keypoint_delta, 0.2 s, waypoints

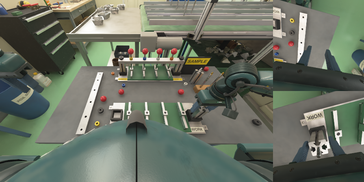R 299 387 196, 0 100 0, -100 0 1, 58. L -370 246 205, 0 100 0, -100 0 0, 41. Base. Head 0 52. Camera 478, 0 78 62, 100 0 0

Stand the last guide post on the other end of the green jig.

R509426524504501489497501512 L499499500502501501502501501 B500500500
